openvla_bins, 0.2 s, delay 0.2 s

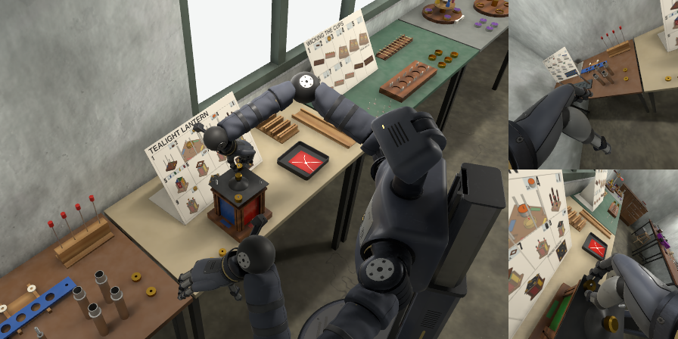R -50 -14 1584, 0 71 71, 69 -52 51, 17, tips 14 29 124, 24 61 125, 6 61 125, -10 43 56, -22 41 51. L -93 270 1064, 0 71 70, 97 18 -18, 96, tips 15 12 123, 21 -106 124, 4 -106 125, -13 -107 122, -28 -104 102. Base. Camera 1287, 0 -71 -70

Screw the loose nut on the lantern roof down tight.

129 128 128 128 119 119 5 125 120 131 129 132 129 128 130 129 128 128 128 128 128 128 128 128 128 128 128 128 255 128 128 128 128 128 128 128 128 128 128 128 128 128 128 128 128 128 128
